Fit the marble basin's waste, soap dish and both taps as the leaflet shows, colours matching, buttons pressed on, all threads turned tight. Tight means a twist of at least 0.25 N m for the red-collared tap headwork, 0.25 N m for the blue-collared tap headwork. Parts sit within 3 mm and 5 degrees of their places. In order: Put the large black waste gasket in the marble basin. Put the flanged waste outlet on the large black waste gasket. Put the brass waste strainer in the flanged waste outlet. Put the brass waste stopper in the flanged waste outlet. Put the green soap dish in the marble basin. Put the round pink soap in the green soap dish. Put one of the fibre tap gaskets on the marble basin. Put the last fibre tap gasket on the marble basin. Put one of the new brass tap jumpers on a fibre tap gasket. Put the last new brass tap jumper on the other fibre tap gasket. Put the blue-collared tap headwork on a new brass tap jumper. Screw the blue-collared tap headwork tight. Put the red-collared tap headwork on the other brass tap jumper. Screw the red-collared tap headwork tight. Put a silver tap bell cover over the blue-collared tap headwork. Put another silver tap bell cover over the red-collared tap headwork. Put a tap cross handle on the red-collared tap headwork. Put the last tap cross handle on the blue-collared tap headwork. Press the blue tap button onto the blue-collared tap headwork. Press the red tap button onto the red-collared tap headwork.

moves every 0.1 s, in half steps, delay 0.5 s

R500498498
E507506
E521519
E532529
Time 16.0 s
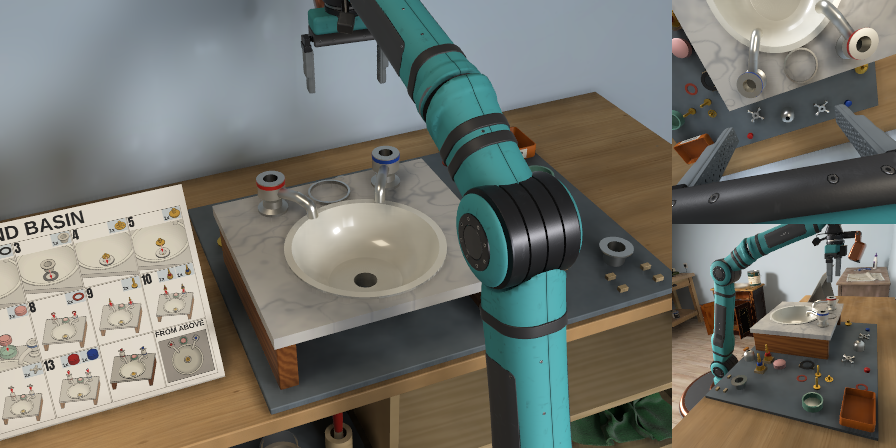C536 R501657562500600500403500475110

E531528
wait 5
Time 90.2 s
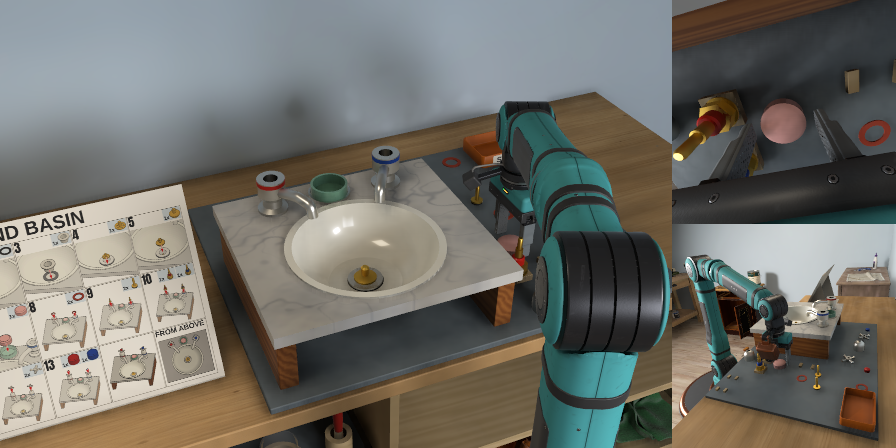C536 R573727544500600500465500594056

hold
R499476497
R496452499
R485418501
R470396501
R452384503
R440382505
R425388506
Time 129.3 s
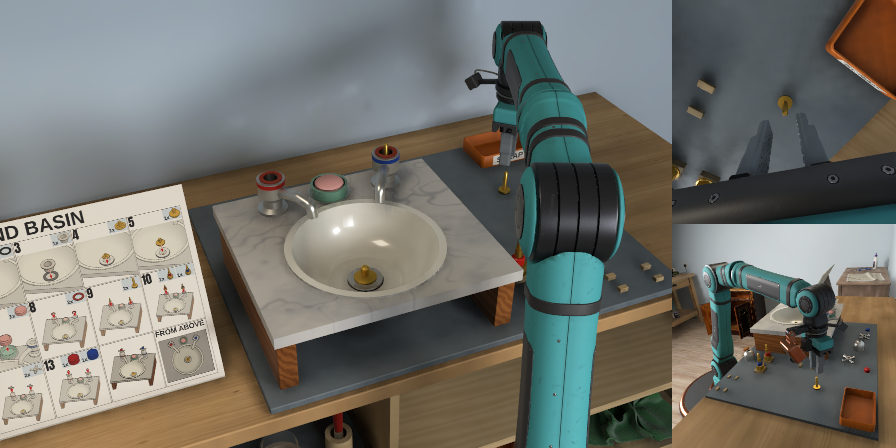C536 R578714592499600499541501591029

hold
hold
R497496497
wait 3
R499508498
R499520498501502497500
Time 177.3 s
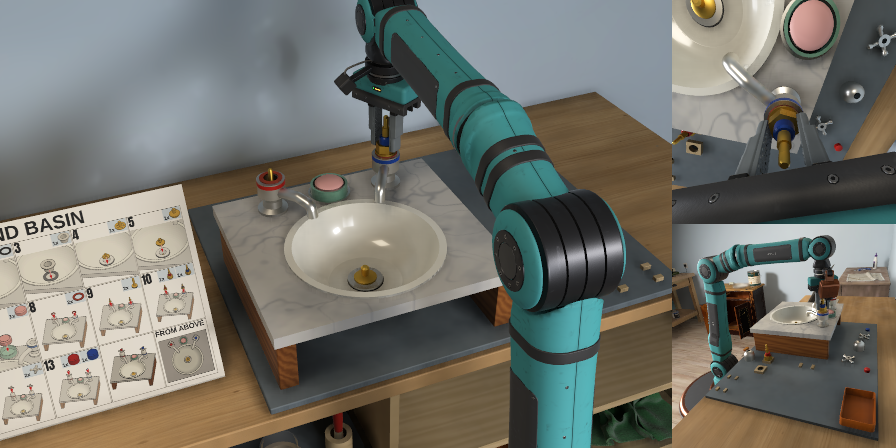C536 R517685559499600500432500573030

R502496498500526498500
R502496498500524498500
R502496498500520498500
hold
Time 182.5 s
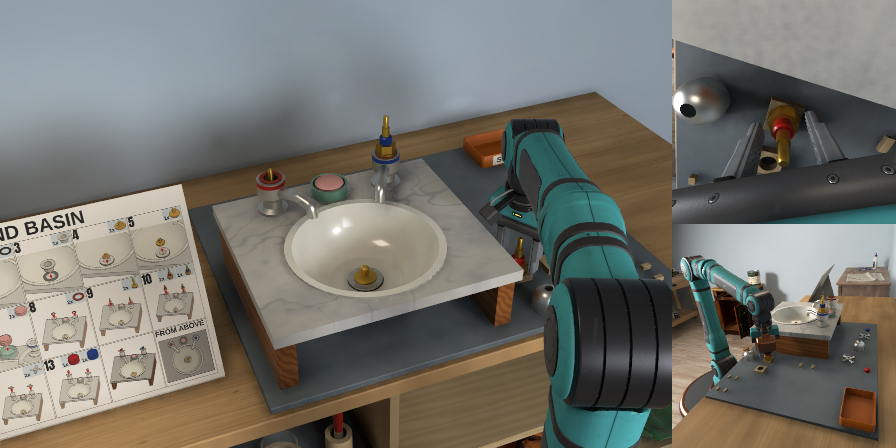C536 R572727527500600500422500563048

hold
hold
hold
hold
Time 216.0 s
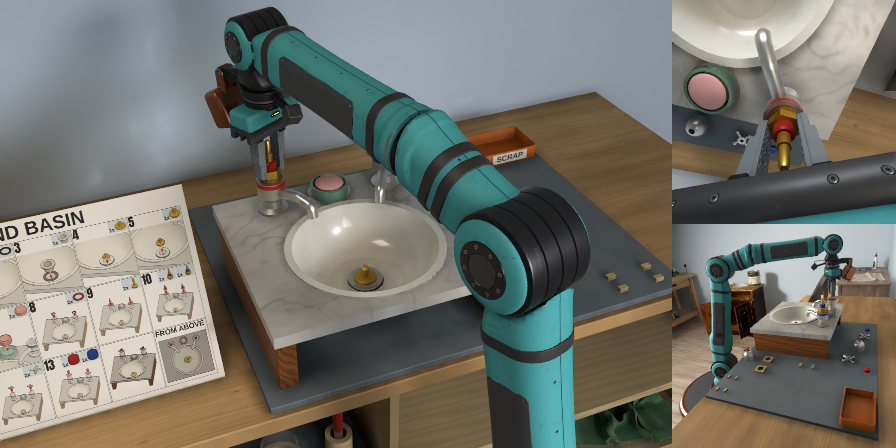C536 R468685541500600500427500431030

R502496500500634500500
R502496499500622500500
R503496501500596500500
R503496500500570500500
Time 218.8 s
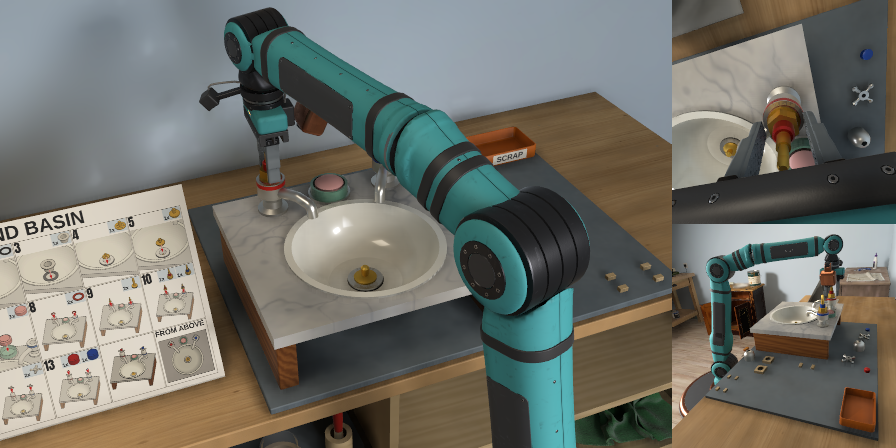C536 R468686541500600500469500595044

R575504592509494472500
R571534600510496470500
R564556601510496472500
R556570599508496477500
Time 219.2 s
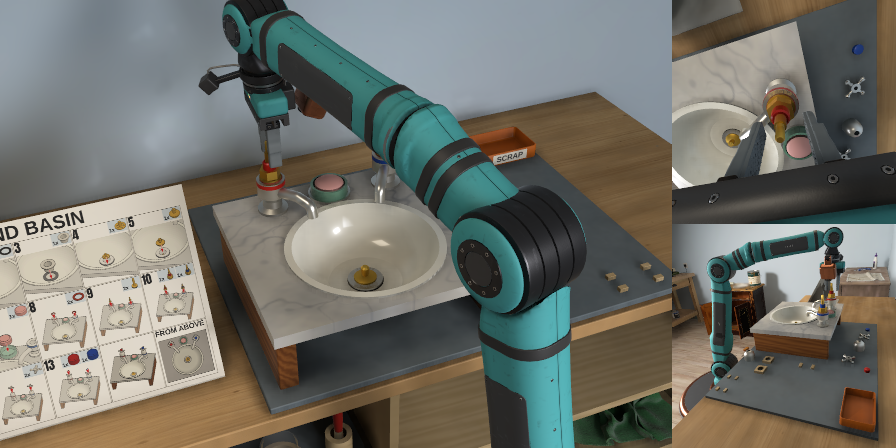C536 R471676544504600502469500595047

R553578596505496485500
R549582593
R546584592504500495500
R543584589
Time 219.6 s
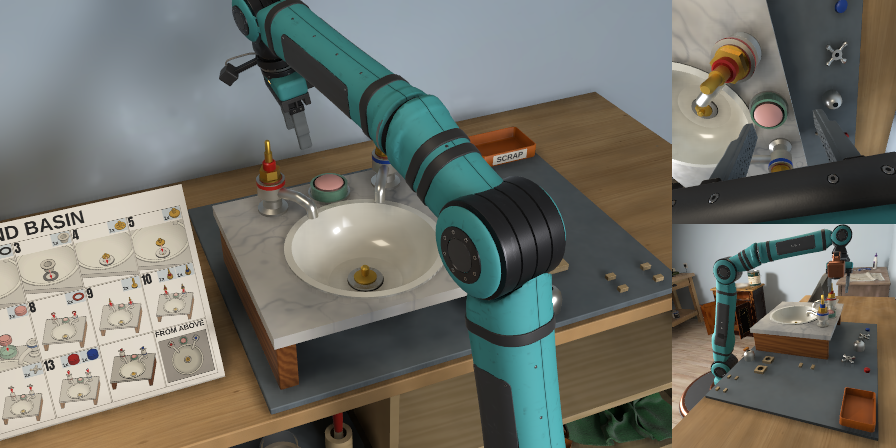C536 R481678558519598507466500594065

R540586586503500499500
R537590578
R532590563
R521582540
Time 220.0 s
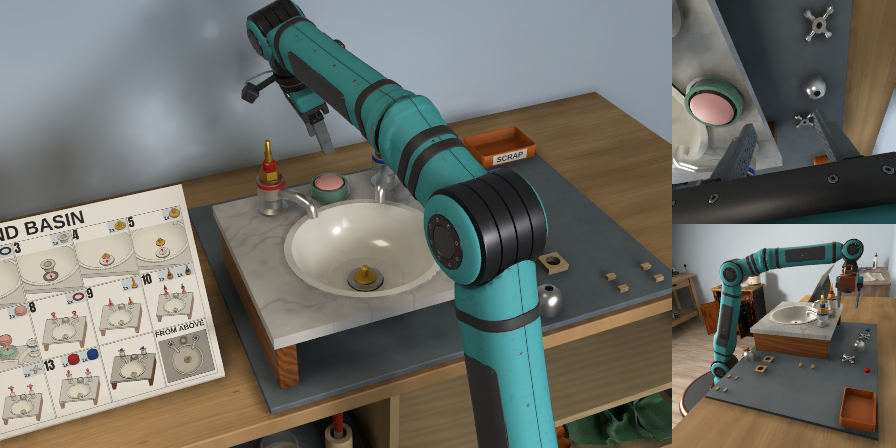C536 R491694577527596510465501594065

R512564519
R505536504
hold
hold
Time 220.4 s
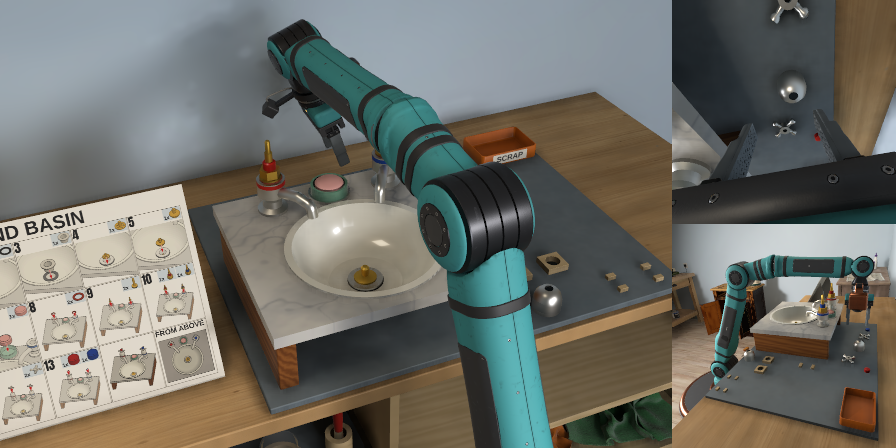C536 R497709591527596510465500594065

hold
hold
hold
R499498497
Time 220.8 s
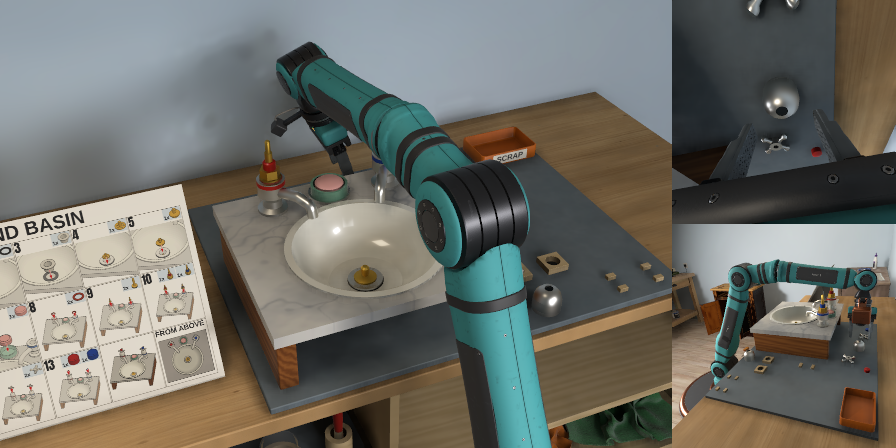C536 R498718594527596510465500594065

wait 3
R501520498
R501542498
R501562498
R503560499
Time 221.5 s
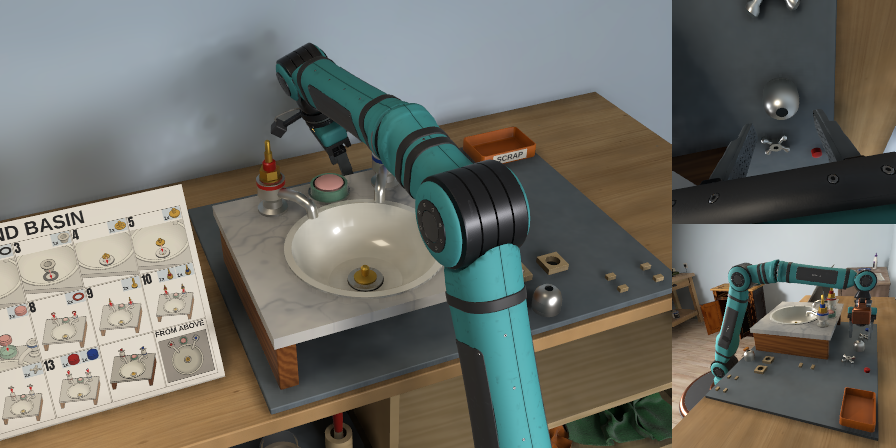C536 R498718593527596511465500594065

R503544499
R503524499
R501508498
hold
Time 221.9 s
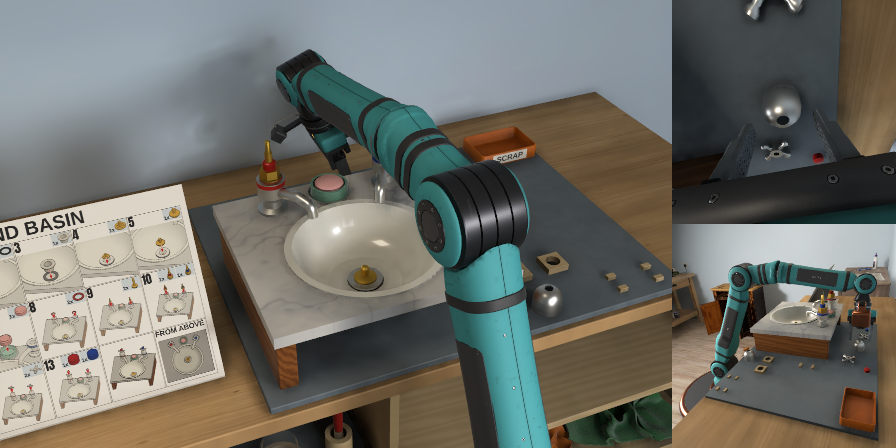C536 R498724593527596511465500594065

hold
R501496498500500500478
hold
hold
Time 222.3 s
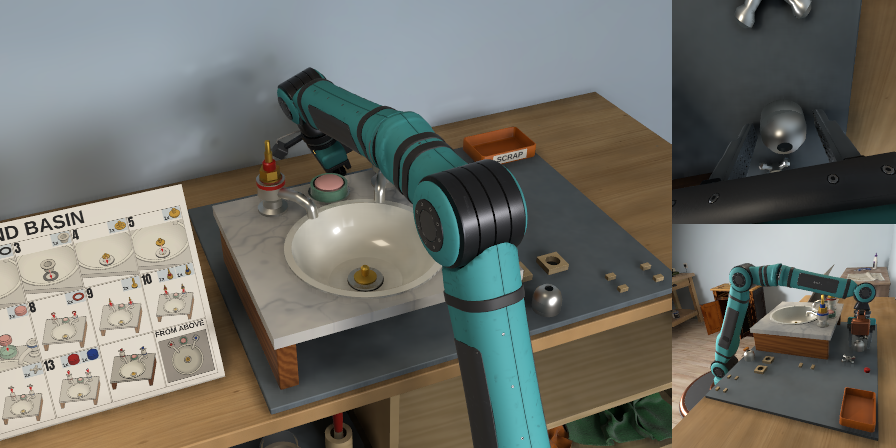C536 R498730594527596511465500594065

hold
R503498499
R503498499500500500495
hold
hold
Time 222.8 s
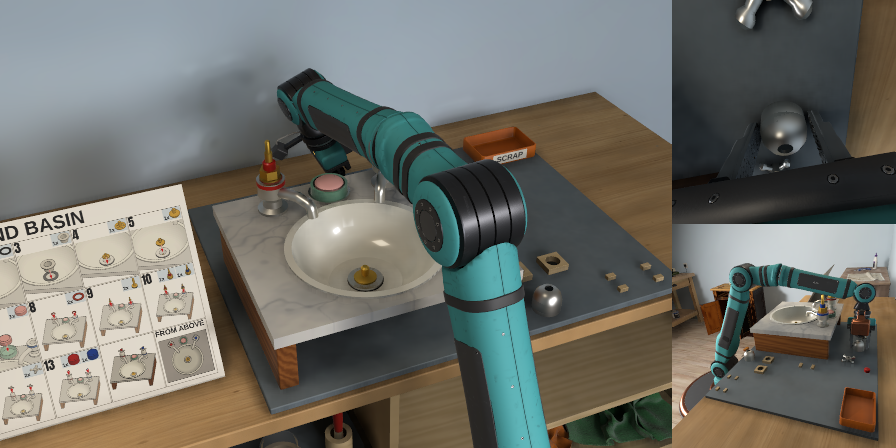C536 R498730593528596511465500594046

R503476499
R504452495
R507418488
R510396478
R516380470
R520374465
R524374460
R526376459
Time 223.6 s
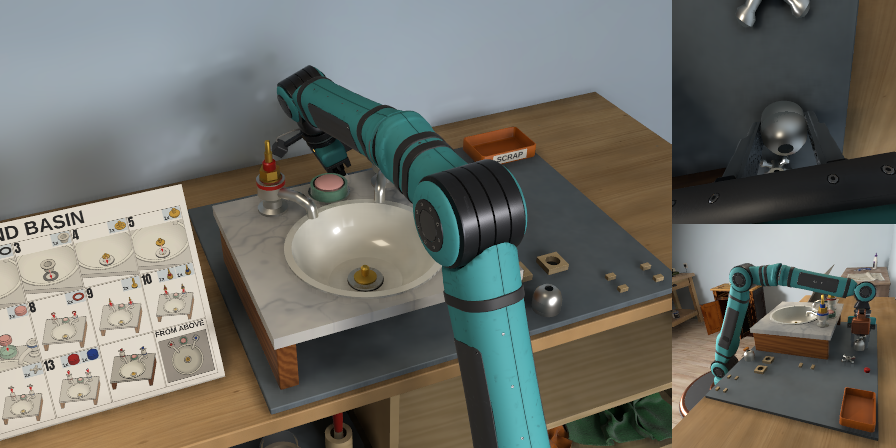C536 R498726593528596510465500594046

R529376453
R529376451
R532378450
R534380449
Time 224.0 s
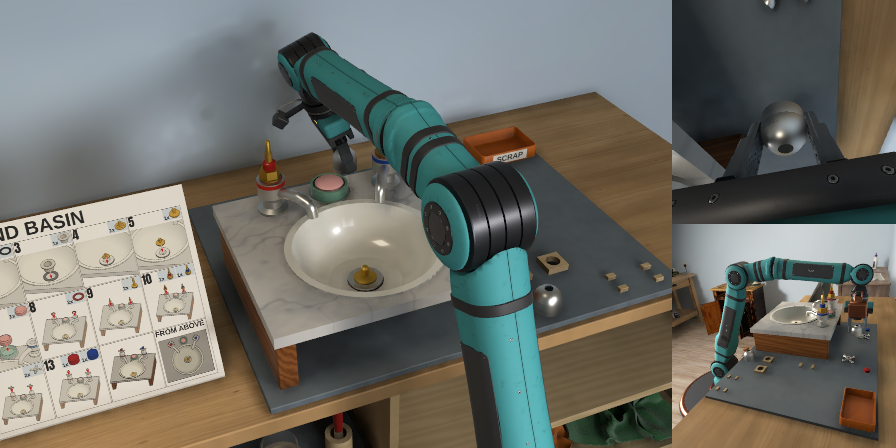C536 R500709589527596511465500594046

R536384445
R539392438
R545416427
R547446422
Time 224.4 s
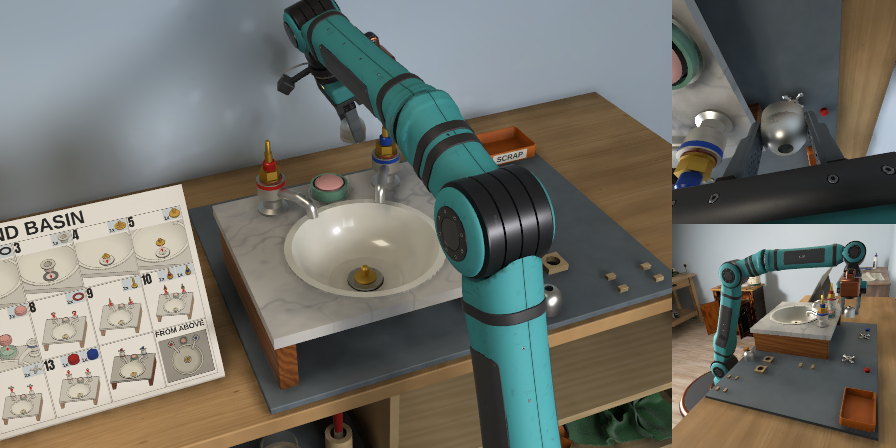C536 R505686581527596511465500593046

R542490430
R530526449
R517550472
R507558488
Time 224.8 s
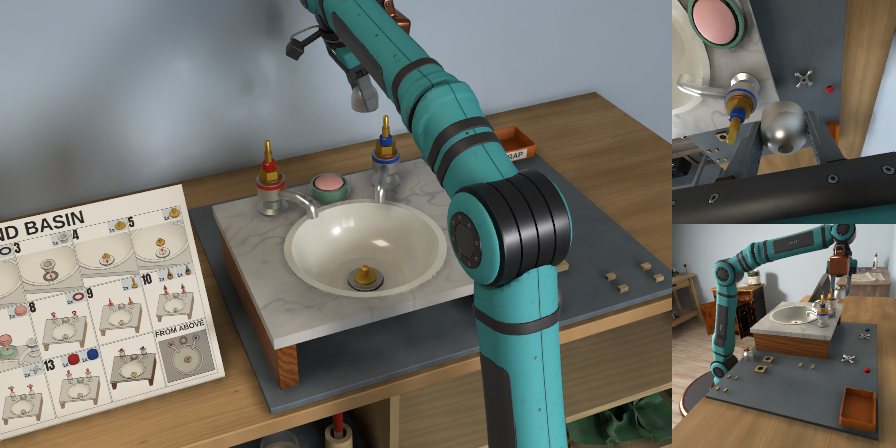C536 R511667571527596511464500593046

R502556494
R501556498
R501556498
R501552498
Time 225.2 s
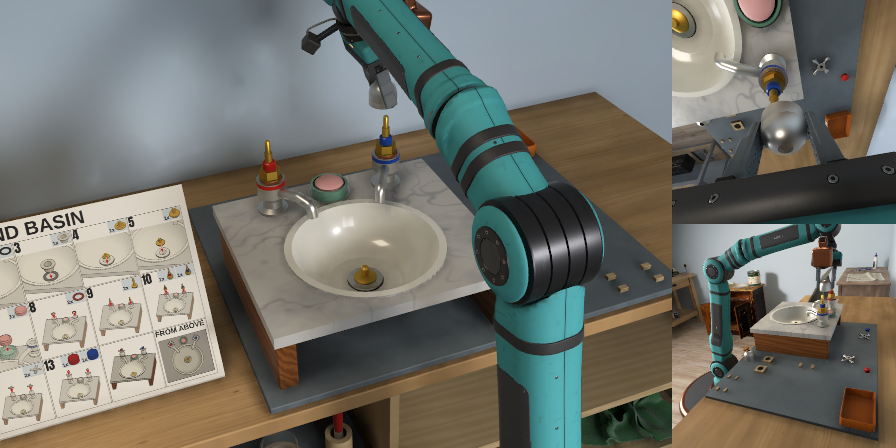C536 R517665561527596511465500594046

R501534496
hold
hold
R501498498
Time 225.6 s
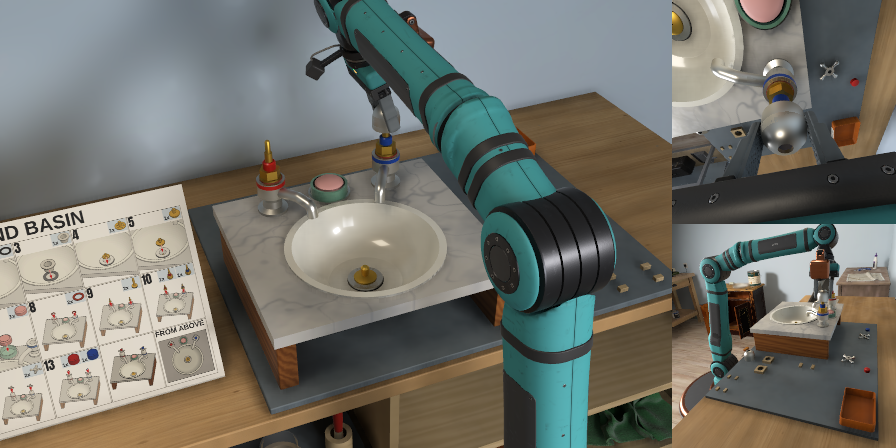C536 R518675560528596510465500594046

hold
hold
R501498498
R501500498
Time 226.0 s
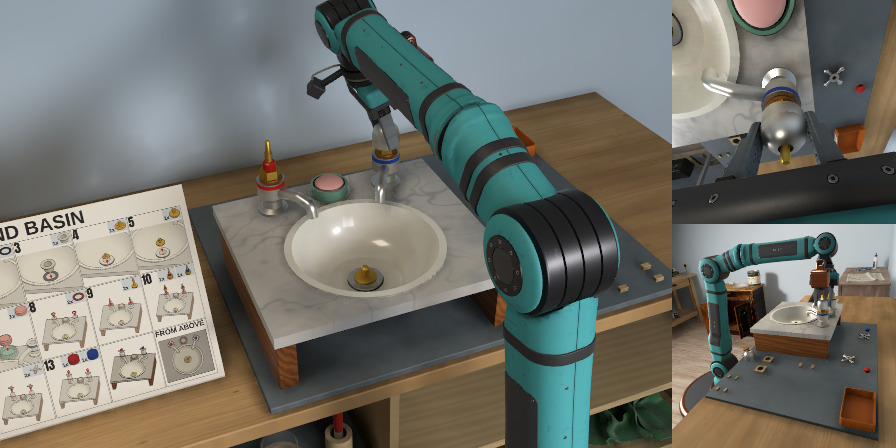C536 R518682560528596510465500594046

R501504498
R501508498
R503510499
R503510499
R503508499
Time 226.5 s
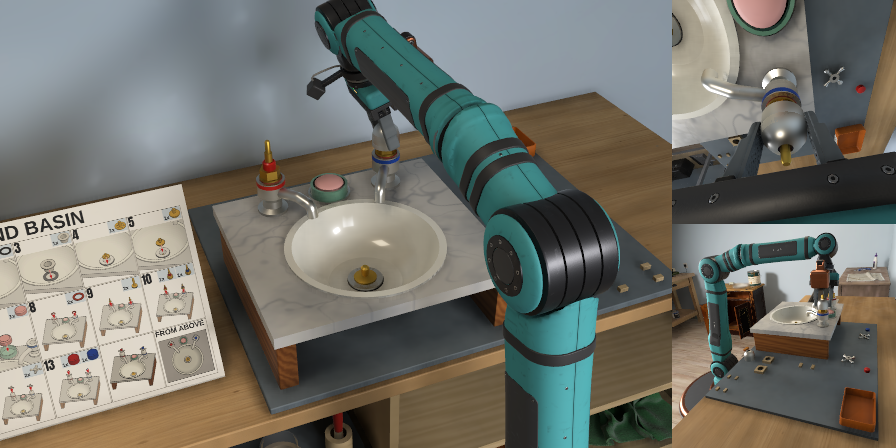C536 R518682560528596510465500594046

R501508498
R501506498
R501506496
hold
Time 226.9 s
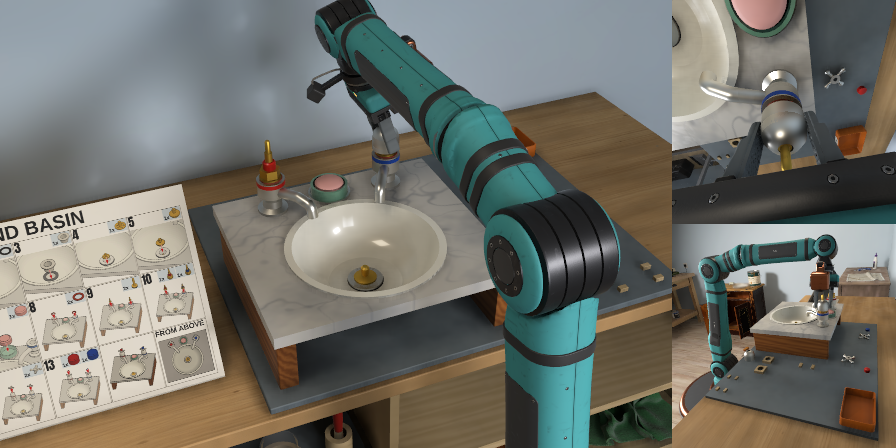C536 R518684560528596510465500594046

R501502496
R501500498
hold
hold
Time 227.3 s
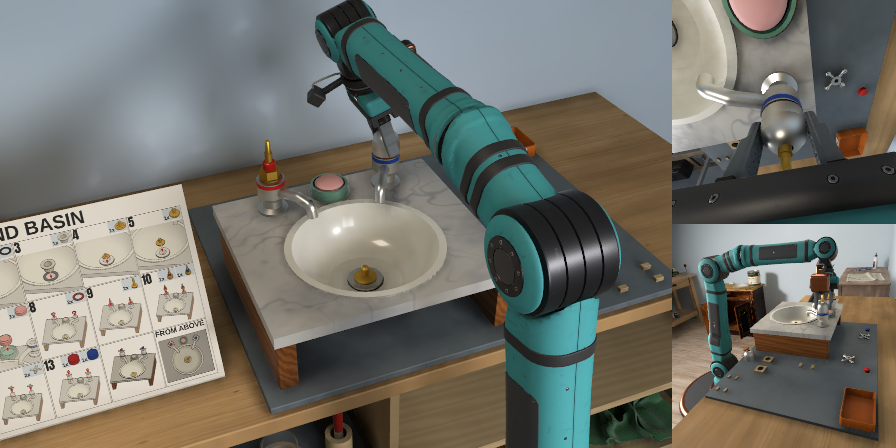C536 R518686560528596510465500594046

R501500498500500500512
hold
hold
hold
R501484498
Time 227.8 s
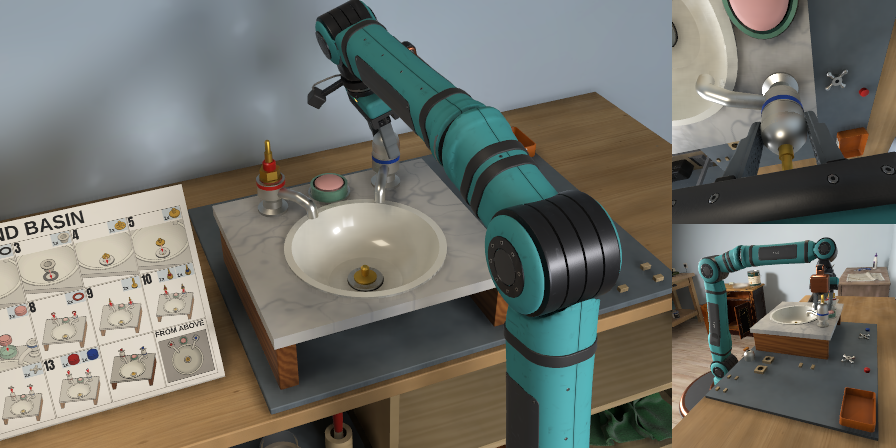C536 R518686560528596510465500594046

R501462498
R503440499
R503428497
R522430493499500502500
R550440487499500504500
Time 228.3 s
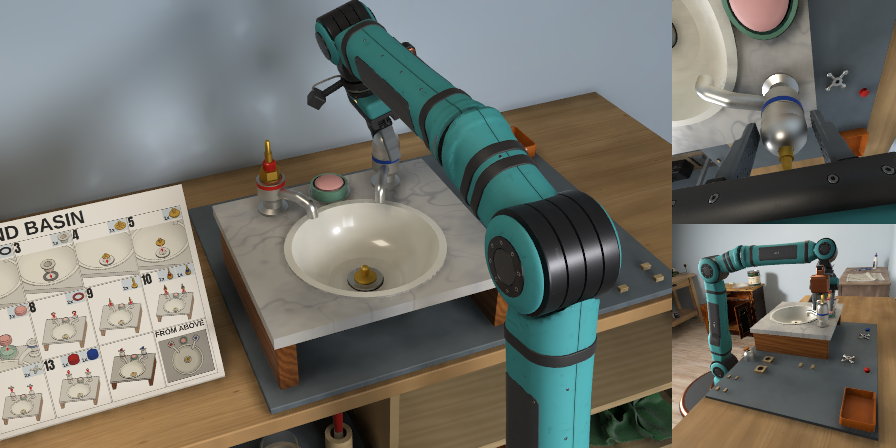C536 R518686560528596510465500594058

R584460476497500507507
R606480468496500509500
R615504456495500513500
R613524445494500515500
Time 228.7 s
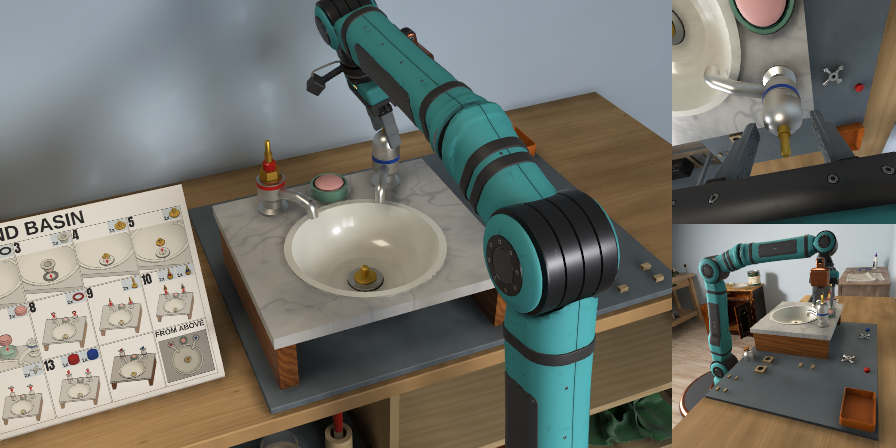C536 R518677560527596510465500593058

R603540432493500519500
R590550421492500521500
R581558415493500519500
R575562411494500517500
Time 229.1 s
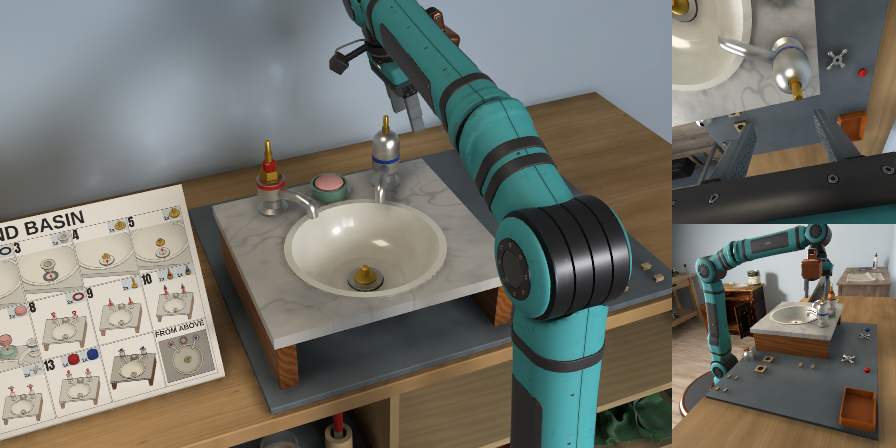C536 R529671557524597509465500593065

R573564410495500513500
R574564408496500511500
R573564410497500507500
R574564408498500506500
